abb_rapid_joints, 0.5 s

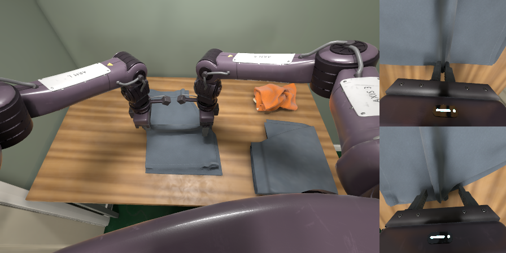R joints 80 34 -103 82 -71 -6 62, 509 -177 865, -1 0 -100, 97 -23 -1, 80. L joints 83 8 -107 62 -71 2 43, 547 42 875, 0 0 -100, -98 22 0, 8. Torso joints 796. Base. Head -14 57. Camera 125 -18 1493, 52 -13 -84, -25 -97 0
T_ROB_R: MoveAbsJ [79.8,33.9,-102.7,82.5,-70.7,-5.8,61.7], vmax, fine, tool0;
T_ROB_R: g_MoveTo 79.7;
T_ROB_L: MoveAbsJ [83.0,8.1,-107.2,62.1,-70.5,2.0,42.7], vmax, fine, tool0;
T_ROB_L: g_MoveTo 8.3;
Set_torso [796.5];
Set_base [0.0,0.0,0.0];
Set_head [-14.4,57.3];

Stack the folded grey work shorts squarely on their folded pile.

T_ROB_R: MoveAbsJ [78.0,32.7,-103.3,80.0,-68.8,-6.4,60.4], vmax, fine, tool0;
T_ROB_L: g_MoveTo 4.5;
Set_head [-14.4,57.2];
